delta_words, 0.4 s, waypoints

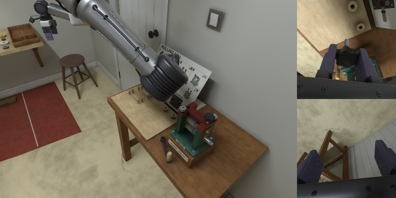R -644 479 1161, 0 100 0, -11 0 99, 94. L 97 578 686, 0 100 0, 100 0 -2, 36. Base. Camera 767, 0 67 74, 100 0 0

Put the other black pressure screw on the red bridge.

R right 0 L right 22 up 50 near 42 ccw 43 close 35 B500500500
